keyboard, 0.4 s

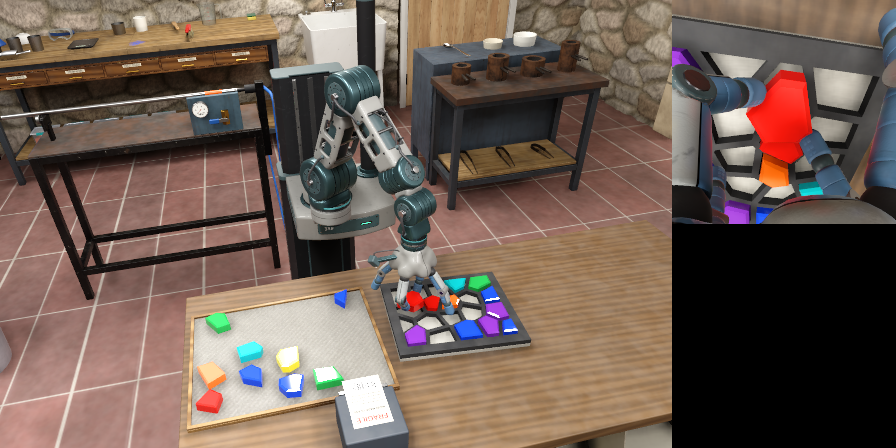R 141 866 974, 0 100 0, 50 0 86, 47, tips 0 -33 156, 98 0 155, 0 33 157, -98 0 156. Base. Camera 1729, -3 55 83, 100 5 0

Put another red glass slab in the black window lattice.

> f7 x15
